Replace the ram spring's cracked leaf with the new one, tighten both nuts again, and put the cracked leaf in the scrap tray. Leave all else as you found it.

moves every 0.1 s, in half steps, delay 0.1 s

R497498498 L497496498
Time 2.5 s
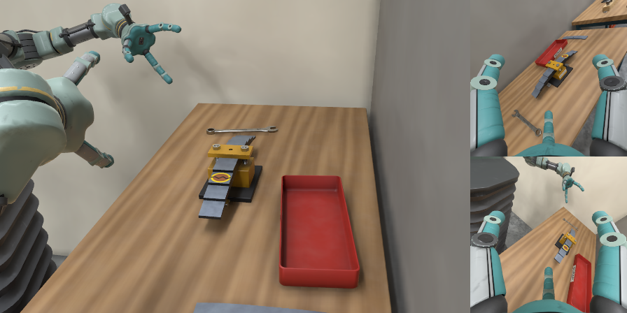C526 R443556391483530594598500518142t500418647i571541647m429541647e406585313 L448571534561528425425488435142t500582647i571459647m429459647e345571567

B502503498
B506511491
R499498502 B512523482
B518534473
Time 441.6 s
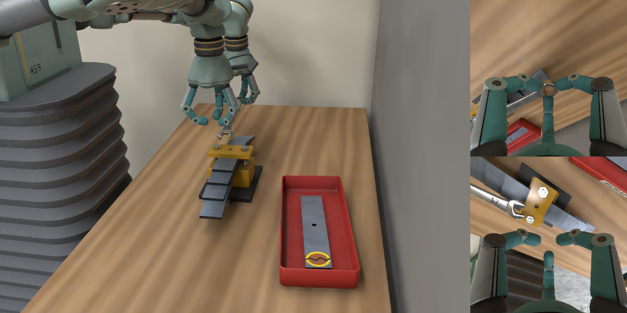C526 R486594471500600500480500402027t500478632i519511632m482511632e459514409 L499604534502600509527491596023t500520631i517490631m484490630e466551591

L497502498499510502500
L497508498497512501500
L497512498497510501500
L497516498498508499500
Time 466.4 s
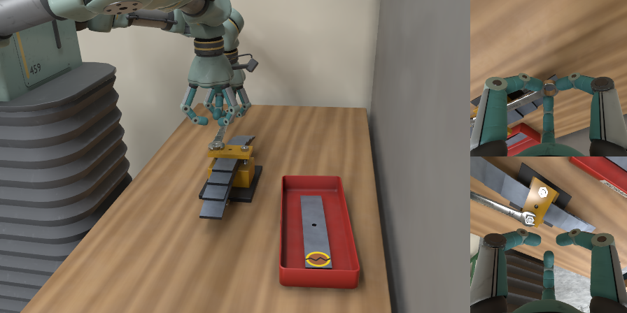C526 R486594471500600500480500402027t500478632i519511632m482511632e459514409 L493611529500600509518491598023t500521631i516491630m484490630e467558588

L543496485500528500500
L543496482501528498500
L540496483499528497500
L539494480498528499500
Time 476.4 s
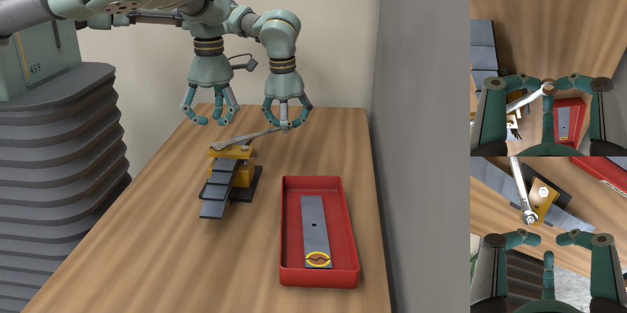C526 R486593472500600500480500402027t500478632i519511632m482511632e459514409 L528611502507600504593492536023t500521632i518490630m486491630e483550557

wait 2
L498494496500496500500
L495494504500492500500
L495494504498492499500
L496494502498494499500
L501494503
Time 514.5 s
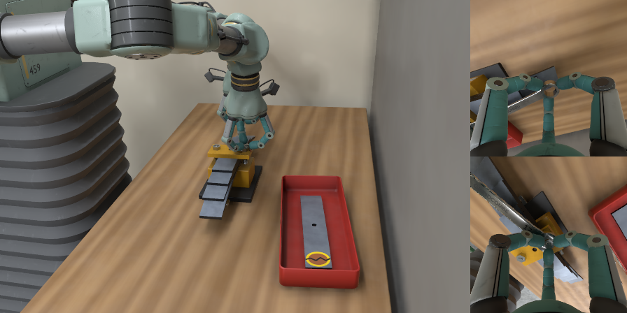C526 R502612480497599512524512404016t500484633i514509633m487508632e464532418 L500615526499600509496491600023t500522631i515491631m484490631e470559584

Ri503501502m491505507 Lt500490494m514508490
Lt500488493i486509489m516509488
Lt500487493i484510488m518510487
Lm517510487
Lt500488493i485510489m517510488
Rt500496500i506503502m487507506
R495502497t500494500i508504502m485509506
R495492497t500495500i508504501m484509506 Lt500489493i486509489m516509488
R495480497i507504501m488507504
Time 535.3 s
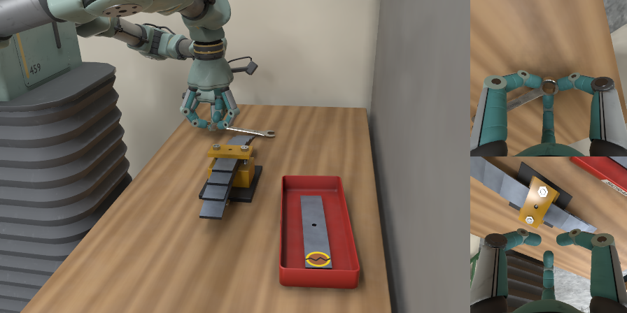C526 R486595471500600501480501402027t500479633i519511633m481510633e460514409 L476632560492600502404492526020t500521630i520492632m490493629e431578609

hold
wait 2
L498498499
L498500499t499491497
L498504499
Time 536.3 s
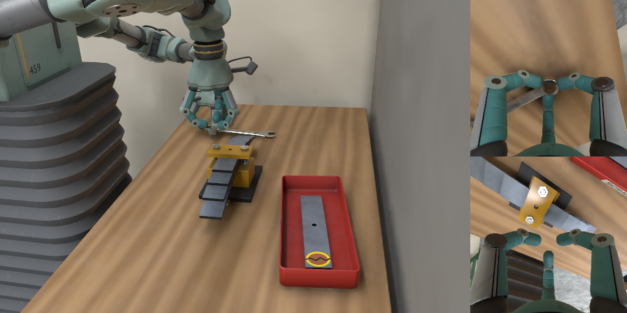C526 R486595471500600501480501402027t500479633i519511633m481510633e460514409 L476635560492600502404492526021t500521631i520493631m490494629e431580608

L498506499
L498506499
L498506499t499491496i484512487m508503494
L497506498
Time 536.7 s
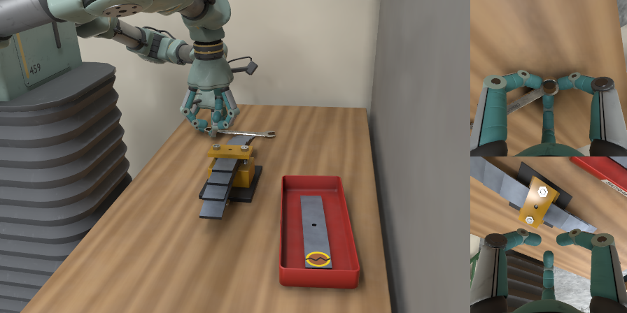C526 R486595471500600501480501402027t500479633i519511633m481510633e460514409 L476637560492600503404491525020t500521631i520493631m490494629e431581608

L498496499
Lt499490495m509504494
hold
hold
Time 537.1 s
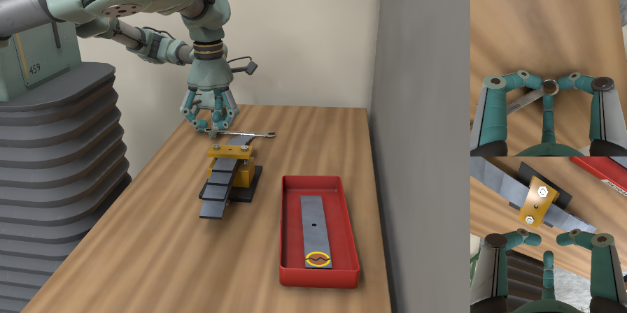C526 R486595471500600501480501402027t500479633i519511633m481510633e460514409 L476637560492600503404491525020t500521631i520493630m490494629e431581607

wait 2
Lt499490495i485511489m508503494
L496498499t500495498i492506495m504502497
Lt500501500i499500500m500500501
Lt500502500i501500500m499499500
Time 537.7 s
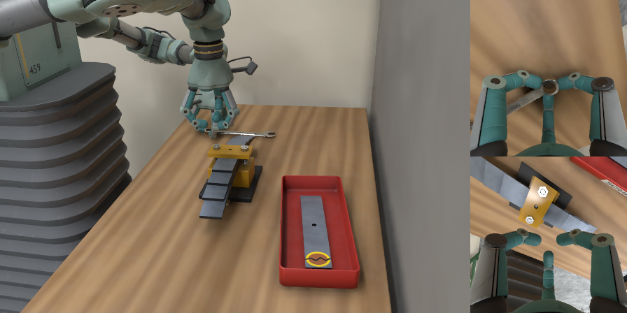C526 R486595471500600501480501402027t500479633i519511633m481510633e460514409 L476637560492600503404491525021t500521632i521493631m490494629e431581608

L497498498t500503500i502499500m498498500
Lt500503500i503499500m497498499
Lt500506500i505496501m489493501
Li506493502m488493502
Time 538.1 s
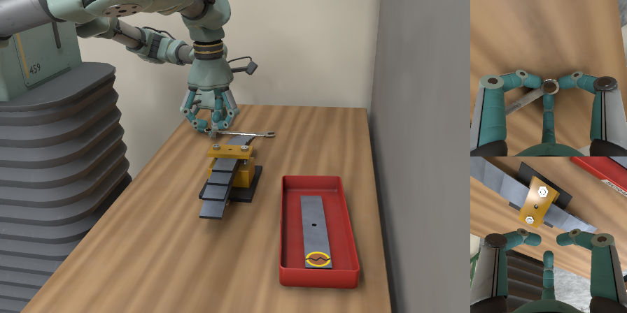C526 R486595471500600501480501402027t500479633i519511633m481510633e460514409 L476637560492600503404491525026t500525632i522492630m488493630e431581608

Lt500502500i506492502m491495502
Li505492503m495497502
Li504493503m496498502
hold
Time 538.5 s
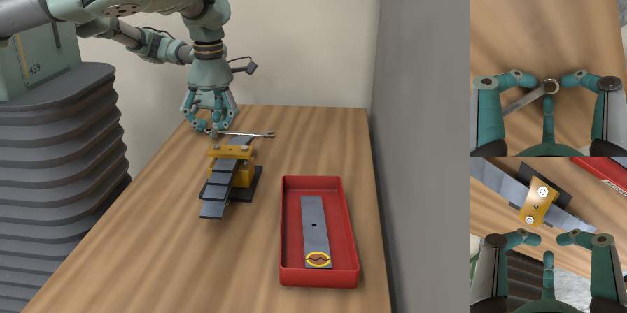C526 R486595471500600501480501402027t500479633i519511633m481510633e460514409 L476637560492600503404491525040t500529632i526486631m478487631e431581608

Lm496498502
Li503496503
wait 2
R495496490499500497500 L500492500i503497503m497499502
R490494479500500493500 L502480501
R482490462500500488500 L502462501i503498503m498499502
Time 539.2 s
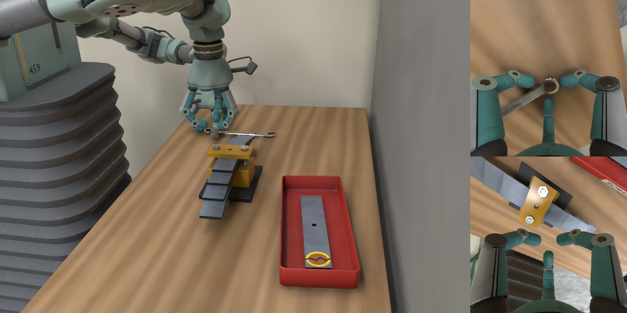C526 R485595471500600500480501402027t500478633i519511633m481510633e460514409 L476636560492600502404492525044t500528632i527483632m475486633e431580608

R476486449500500486500 L498446499500502500500i499502500m501500499
R467482433499500480500 L498438499501508496500i495504499m502501499
R462480423498500475500 L499436497503516492500i495504498
R455476408498500470500 L501440498503526488500i496503498
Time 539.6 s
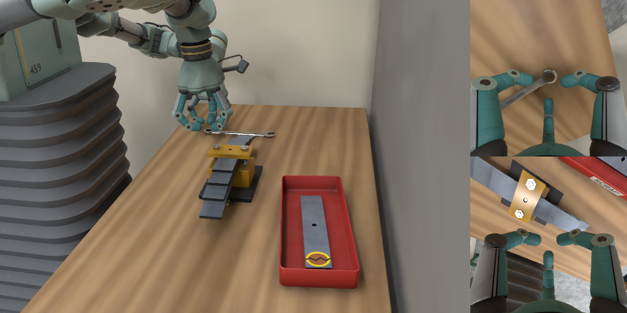C526 R483593463509600500480502402027t500478633i519511633m481510633e456511400 L477629560492600503404492527045t500528632i528483634m474485633e433576609

R452474397497500467500 L503442499504534483500
R450474391497500467500 L503446499503538481500t500500501
R451476392497500467500 L503446499506540480500
R454478403498500470500 L503446499509540479500
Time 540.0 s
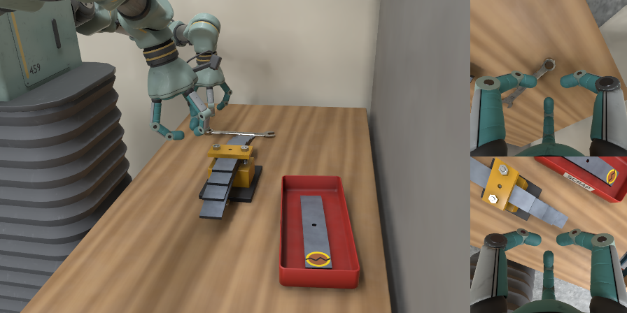C526 R475589446528596499481505402027t500478633i519511633m482510633e445505383 L478619560502600505410500544041t500528632i524486632m475486633e433569612

R459478413498500475500 L504446501509540479500
R468482432497500479500 L504446501510538480500
R482488455 L503448499509536482500
R493494478499502494500 L501464498509524487500
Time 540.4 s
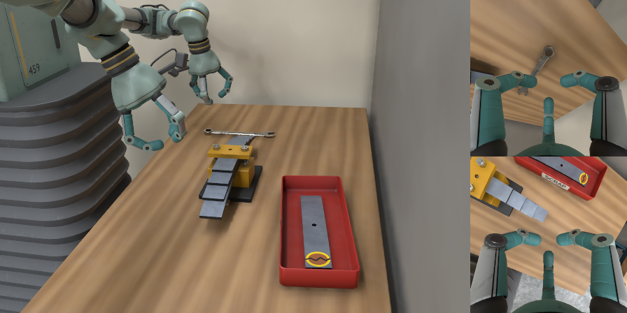C526 R469585430544590498482507402027t500478633i519511633m482510633e432503368 L479609560517598508424507565041t500528633i524486632m475486633e433562615

L500482500504512493500
hold
hold
hold
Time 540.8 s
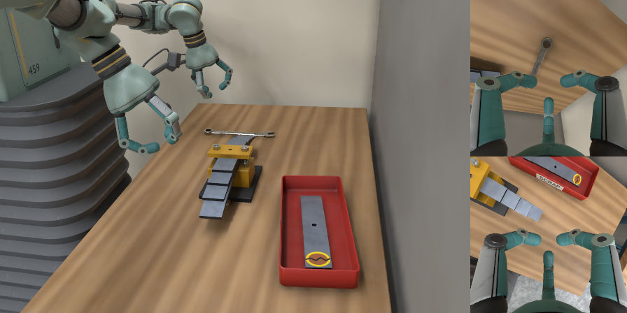C526 R468585427546589497481507402027t500478633i519511633m482510633e430504366 L480605560523597510432509573041t500528633i524486632m475486633e433560615

L497496498
hold
hold
hold
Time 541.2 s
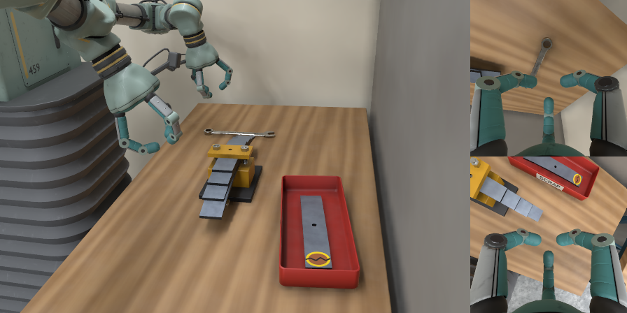C526 R468585427546589497481507402027t500478633i519511633m482510633e430504366 L480605560523597509432509573041t500528633i524486632m475486633e433560615

hold
hold
hold
hold
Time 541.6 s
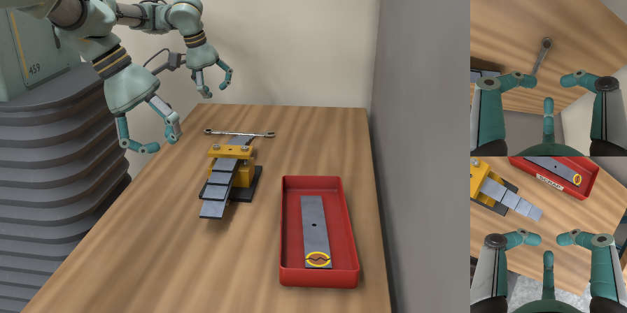C526 R468585427546589497481507402027t500478633i519511633m482510633e430504366 L480605560523597509432509573041t500528633i524486632m475486633e433560615

hold
hold
hold
hold
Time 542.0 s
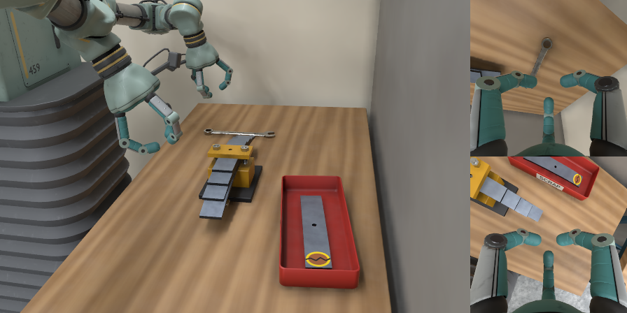C526 R468585427546589497481507402027t500478633i519511633m482510633e430504366 L480605560523597509432509573041t500528633i524486632m475486633e433560615

done
